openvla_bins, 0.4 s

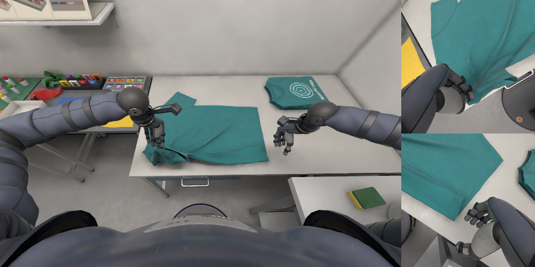R 338 60 614, 3 86 50, -7 -50 86, 44, tips 15 17 125, 21 76 125, 4 76 125, -12 77 122, -28 79 109. L -152 42 553, 0 88 47, 0 47 -88, 0, tips 12 -53 119, 21 -49 123, 2 -55 125, -12 -50 122, -27 -51 110. Base. Head 0 58. Camera 1533, 0 -53 -85

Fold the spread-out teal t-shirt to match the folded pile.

128 128 128 128 128 128 116 128 128 128 128 128 128 128 128 128 128 128 128 128 128 128 128 131 127 128 128 128 0 128 128 128 128 128 128 128 128 128 128 128 128 128 128 128 128 128 128 128 128
